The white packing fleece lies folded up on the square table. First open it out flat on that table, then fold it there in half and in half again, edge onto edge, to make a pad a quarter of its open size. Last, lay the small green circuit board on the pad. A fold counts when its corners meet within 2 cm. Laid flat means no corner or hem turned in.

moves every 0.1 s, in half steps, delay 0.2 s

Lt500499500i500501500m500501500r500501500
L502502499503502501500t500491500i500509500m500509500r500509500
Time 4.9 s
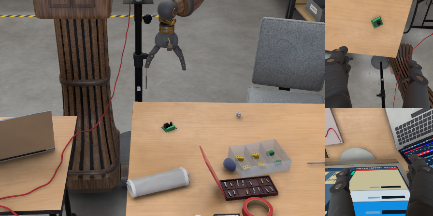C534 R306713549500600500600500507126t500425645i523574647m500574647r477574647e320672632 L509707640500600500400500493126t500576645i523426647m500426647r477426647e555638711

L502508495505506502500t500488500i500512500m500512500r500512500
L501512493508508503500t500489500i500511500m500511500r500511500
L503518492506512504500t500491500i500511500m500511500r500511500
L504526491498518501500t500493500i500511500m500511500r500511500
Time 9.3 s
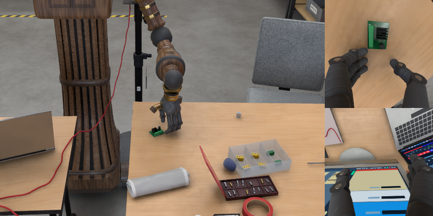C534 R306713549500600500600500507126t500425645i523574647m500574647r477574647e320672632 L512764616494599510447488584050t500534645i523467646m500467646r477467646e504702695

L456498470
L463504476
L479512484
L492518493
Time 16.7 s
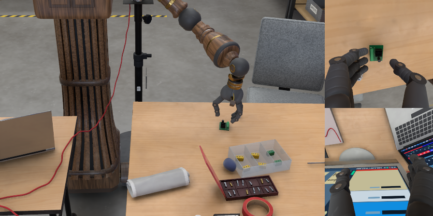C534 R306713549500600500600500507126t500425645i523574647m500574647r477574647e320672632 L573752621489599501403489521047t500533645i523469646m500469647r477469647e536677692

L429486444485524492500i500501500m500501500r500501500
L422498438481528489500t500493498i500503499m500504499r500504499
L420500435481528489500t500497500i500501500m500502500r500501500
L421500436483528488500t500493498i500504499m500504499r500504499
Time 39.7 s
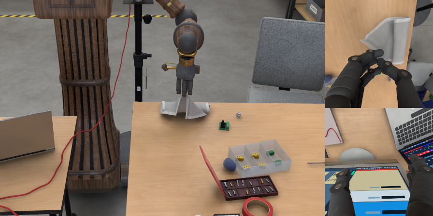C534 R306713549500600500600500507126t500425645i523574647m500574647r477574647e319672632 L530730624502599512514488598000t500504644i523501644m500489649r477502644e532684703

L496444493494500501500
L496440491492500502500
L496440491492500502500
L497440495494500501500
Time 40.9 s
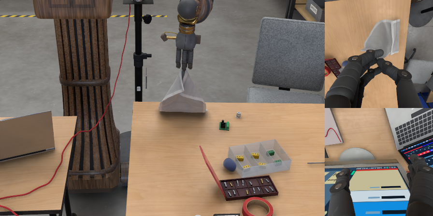C534 R306713549500600500600500507126t500425645i523574647m500574647r477574647e320672632 L527696622500600501515499599000t500504644i523501644m500489649r477502644e549657703

hold
hold
hold
L500498500
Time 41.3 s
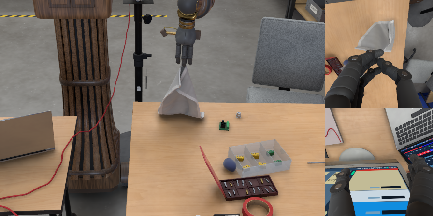C534 R306713549500600500600500507126t500425645i523574647m500574647r477574647e320672632 L527694623500600501515499599000t500504644i523501644m500489649r477502644e550656703

hold
hold
hold
hold
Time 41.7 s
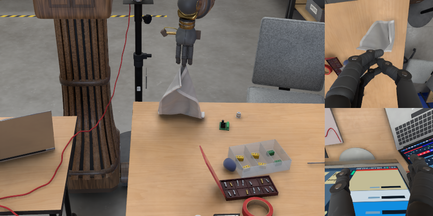C534 R306713549500600500600500507126t500425645i523574647m500574647r477574647e319672632 L527694623500600501515499599000t500504644i523501644m500489649r477502644e550656702

hold
hold
hold
hold
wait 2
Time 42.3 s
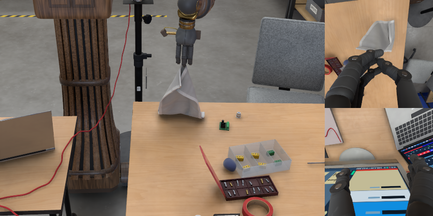C534 R306713549500600500600500507126t500425645i523574647m500574647r477574647e319672632 L527694623500600501515499599000t500504644i523501644m500489649r477502644e550656702

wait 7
L496484502
L495468503
L494462501
L494466501
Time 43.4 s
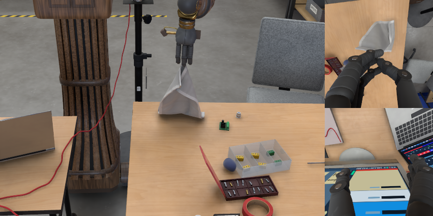C534 R306713549500600500600500507126t500425645i523574647m500574647r477574647e319672632 L527692623500600500515500599000t500504644i523501644m500489649r477502644e550655702

L496480500
hold
hold
hold
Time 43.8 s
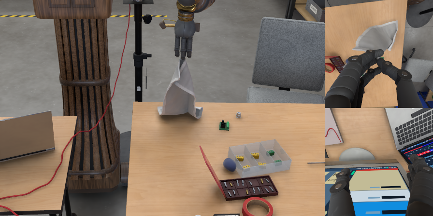C534 R306713549500600500600500507126t500425645i523574647m500574647r477574647e319672632 L526686623500600501515499599000t500504644i523501644m500489649r477502644e550654700

hold
hold
hold
hold
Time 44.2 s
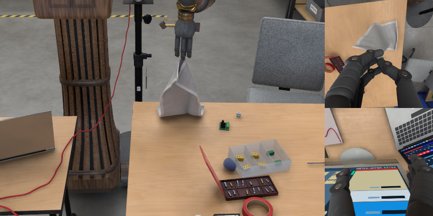C534 R306713549500600500600500507126t500425645i523574647m500574647r477574647e319672632 L526686623500600501515499599000t500504644i523501644m500489649r477502644e550654700

hold
hold
hold
hold
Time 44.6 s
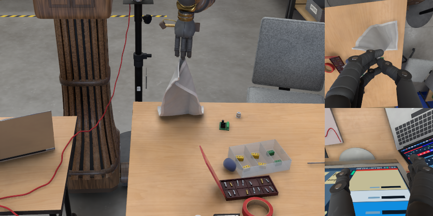C534 R306713549500600500600500507126t500425645i523574647m500574647r477574647e319672632 L526686623500600501515499599000t500504644i523501644m500489649r477502644e550654700

hold
hold
hold
hold
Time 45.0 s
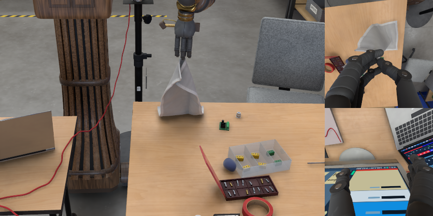C534 R306713549500600500600500507126t500425645i523574647m500574647r477574647e319672632 L526686623500600501515499599000t500504644i523501644m500489649r477502644e550654700

hold
hold
hold
hold
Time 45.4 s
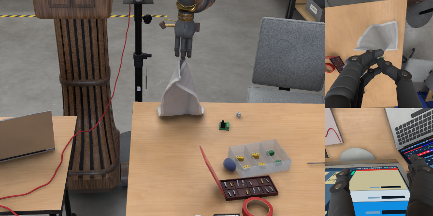C534 R306713549500600500600500507126t500425645i523574647m500574647r477574647e319672632 L526686623500600501515499599000t500504644i523501644m500489649r477502644e550654700

hold
hold
hold
hold
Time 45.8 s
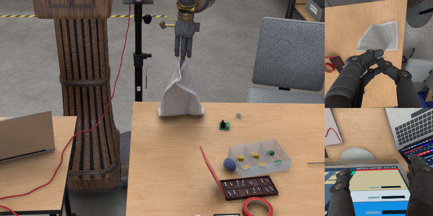C534 R306713549500600500600500507126t500425645i523574647m500574647r477574647e319672632 L526686623500600501515499599000t500504644i523501644m500489649r477502644e550654700

hold
hold
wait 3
L494508483492502502500
L488520463484504504500
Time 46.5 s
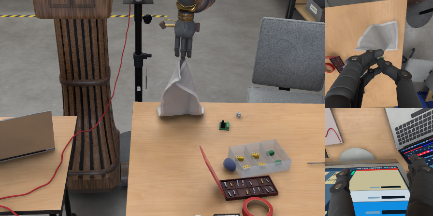C534 R306713549500600500600500507126t500425645i523574647m500574647r477574647e319672632 L526686623500600501515499599000t500504644i523501644m500489649r477502644e550654700

L484534445481506503500
L482544433481506503500
L480554429485504501500
L480560429491502500500
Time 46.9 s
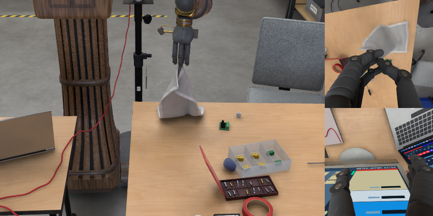C534 R306713549500600500600500507126t500425645i523574647m500574647r477574647e319672632 L523693611497599488518512598000t500504644i523501644m500489649r477502644e543668695

L478566428
L478568428
L479570430
L481572431501500497500
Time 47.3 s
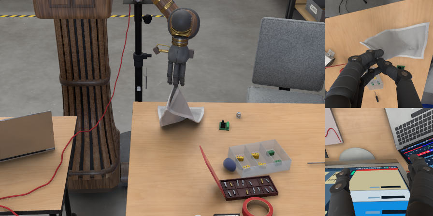C534 R306713549500600500600500507126t500425645i523574647m500574647r477574647e319672632 L518707595496599485519516597000t500504644i523501644m500489649r477502644e523687682

L484570432
L485566434502500499500
L486562440
L487558448
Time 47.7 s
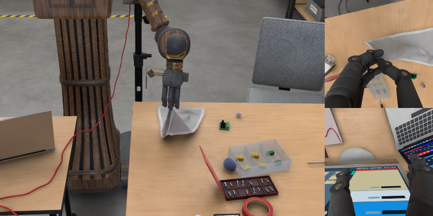C534 R306713549500600500600500507126t500425645i523574647m500574647r477574647e319672632 L514723580496599486519514597000t500504644i523501644m500489649r477502644e506692669

L490554453499500498500
L491550455
L494542461
L496534469
